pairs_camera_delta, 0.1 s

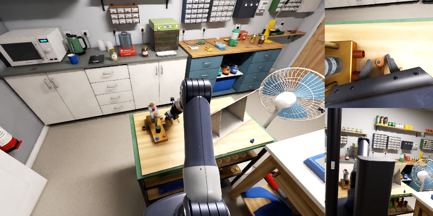R 50 70 998, -25 39 89, 84 -37 40, 43. Base. Camera 759, 0 -73 -68

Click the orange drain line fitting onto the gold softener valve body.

position x=+1 y=+0 z=+0 grip=-40 | base forward=+0 left=+0 turn_left=+0.0
